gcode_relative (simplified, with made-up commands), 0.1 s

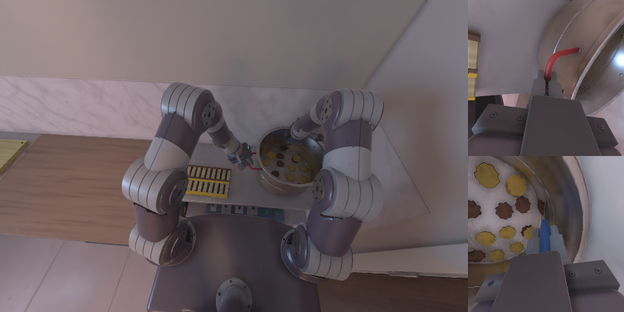R 561 -234 962, 41 -6 -91, 91 -6 41, 18. L 423 -30 947, 11 -49 -87, 18 -85 50, 9. Base. Camera 14 5 1613, 55 5 -84, 9 -100 0

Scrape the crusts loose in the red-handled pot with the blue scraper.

T1 G91 G1 X0.0 Y0.0 Z-0.4 A0.0 B0.0 C0.0 S0.0
T2 G91 G1 X0.0 Y0.0 Z0.0 A0.0 B0.0 C0.0 S0.0
